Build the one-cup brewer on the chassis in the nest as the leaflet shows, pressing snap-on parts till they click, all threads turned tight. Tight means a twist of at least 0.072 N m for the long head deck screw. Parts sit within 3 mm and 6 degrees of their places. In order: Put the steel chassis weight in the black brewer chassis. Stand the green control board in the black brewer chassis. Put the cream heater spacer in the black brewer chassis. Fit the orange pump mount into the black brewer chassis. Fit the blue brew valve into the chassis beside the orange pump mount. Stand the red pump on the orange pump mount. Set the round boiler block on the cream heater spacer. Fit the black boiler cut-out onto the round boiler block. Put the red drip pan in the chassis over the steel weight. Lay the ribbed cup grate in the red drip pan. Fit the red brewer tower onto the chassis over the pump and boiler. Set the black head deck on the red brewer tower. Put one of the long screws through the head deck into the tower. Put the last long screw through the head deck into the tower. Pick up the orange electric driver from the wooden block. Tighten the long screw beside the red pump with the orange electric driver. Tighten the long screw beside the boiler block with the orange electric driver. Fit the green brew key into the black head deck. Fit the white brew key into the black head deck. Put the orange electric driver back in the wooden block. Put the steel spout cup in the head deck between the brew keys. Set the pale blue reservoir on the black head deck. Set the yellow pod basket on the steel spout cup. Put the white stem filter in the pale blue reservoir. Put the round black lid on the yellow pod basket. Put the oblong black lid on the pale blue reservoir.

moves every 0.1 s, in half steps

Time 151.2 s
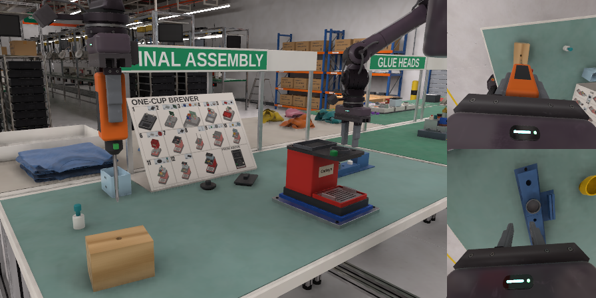C513 R608559552500600500451500587034e668446551 L456515400501600500454500589042e516426360

R548542601502504501500
R544542591500504500500e498522499
R529534556
R512524519
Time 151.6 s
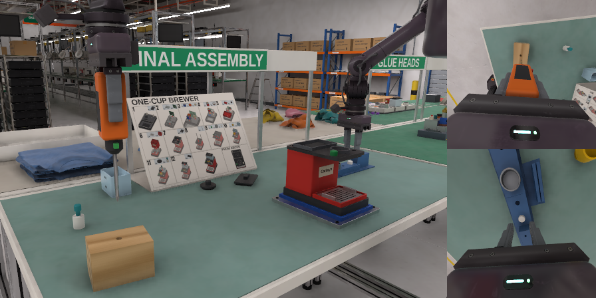C513 R615568568500600499453501588034e670449551 L456515400500600500454500589042e516426360

R500510500
R500502496
hold
hold
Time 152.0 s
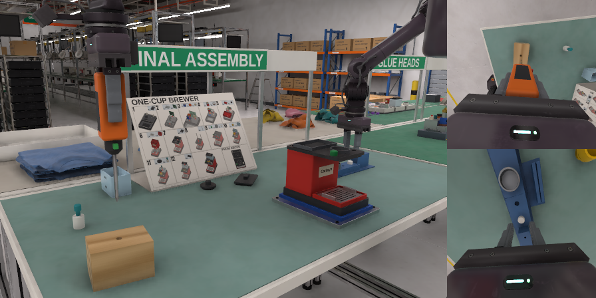C513 R615569568500600500453500588034e669450551 L456515400500600500454500589042e516426360

R499500497502500501500
R499506497
R502530497
R501550498
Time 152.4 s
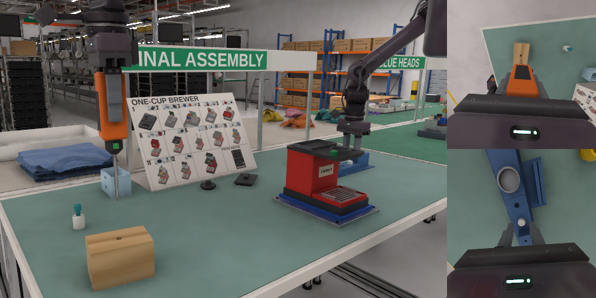C513 R615574568500600500453500588034e668451551 L456515400500600500454500589042e516426360

R501542498
R501522498500500500474
R503508499
hold
